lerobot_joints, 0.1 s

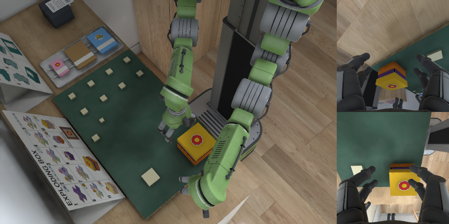R joints -45 2 60 52 61 -149 -75, 415 131 1011, 1 1 -100, -100 -1 -1, 76, tips 19 -46 147, 18 45 147, -18 45 147, -18 -45 147. L joints 23 2 76 18 130 148 -119, 474 323 976, -21 -27 -94, 79 -61 0, 102, tips 18 59 147, 18 -59 147, -18 -59 146, -18 59 147. Torso joints 804. Base. Camera 727 509 2085, -27 -37 -89, -77 64 -3
{"right_j1.pos": -44.6, "right_j2.pos": 1.7, "right_j3.pos": 59.9, "right_j4.pos": 52.2, "right_j5.pos": 60.9, "right_j6.pos": -148.9, "right_j7.pos": -75.1, "right_grip.pos": 60, "right_thumb_x.pos": 18.5, "right_thumb_y.pos": -46.2, "right_thumb_z.pos": 146.7, "right_index_x.pos": 18.4, "right_index_y.pos": 45.4, "right_index_z.pos": 146.8, "right_middle_x.pos": -18.4, "right_middle_y.pos": 45.0, "right_middle_z.pos": 146.6, "right_ring_x.pos": -18.4, "right_ring_y.pos": -44.9, "right_ring_z.pos": 146.9, "left_j1.pos": 23.4, "left_j2.pos": 1.9, "left_j3.pos": 75.5, "left_j4.pos": 18.0, "left_j5.pos": 130.1, "left_j6.pos": 148.2, "left_j7.pos": -119.0, "left_grip.pos": 81, "left_thumb_x.pos": 18.4, "left_thumb_y.pos": 58.9, "left_thumb_z.pos": 146.7, "left_index_x.pos": 18.4, "left_index_y.pos": -59.5, "left_index_z.pos": 146.8, "left_middle_x.pos": -18.4, "left_middle_y.pos": -58.8, "left_middle_z.pos": 146.3, "left_ring_x.pos": -18.4, "left_ring_y.pos": 59.3, "left_ring_z.pos": 146.5, "t1.pos": 803.8, "forward.pos": 0.0, "left.pos": 0.0, "turn_left.pos": 0.0}

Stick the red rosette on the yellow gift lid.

{"right_j1.pos": -38.5, "right_j2.pos": -6.6, "right_j3.pos": 66.6, "right_j4.pos": 54.3, "right_j5.pos": 63.8, "right_j6.pos": -152.4, "right_j7.pos": -77.7, "right_grip.pos": 79, "right_thumb_x.pos": 18.5, "right_thumb_y.pos": -57.6, "right_thumb_z.pos": 146.6, "right_index_x.pos": 18.4, "right_index_y.pos": 57.5, "right_index_z.pos": 146.9, "right_middle_x.pos": -18.4, "right_middle_y.pos": 58.4, "right_middle_z.pos": 146.5, "right_ring_x.pos": -18.4, "right_ring_y.pos": -58.2, "right_ring_z.pos": 146.8, "left_j1.pos": 23.5, "left_j2.pos": 2.2, "left_j3.pos": 74.0, "left_j4.pos": 19.3, "left_j5.pos": 130.2, "left_j6.pos": 148.0, "left_j7.pos": -119.0, "left_grip.pos": 81, "left_thumb_x.pos": 18.4, "left_thumb_y.pos": 59.0, "left_thumb_z.pos": 146.7, "left_index_x.pos": 18.4, "left_index_y.pos": -59.1, "left_index_z.pos": 146.8, "left_middle_x.pos": -18.4, "left_middle_y.pos": -58.9, "left_middle_z.pos": 146.2, "left_ring_x.pos": -18.4, "left_ring_y.pos": 58.4, "left_ring_z.pos": 147.0, "t1.pos": 807.3, "forward.pos": 0.1, "left.pos": 0.0, "turn_left.pos": 0.0}
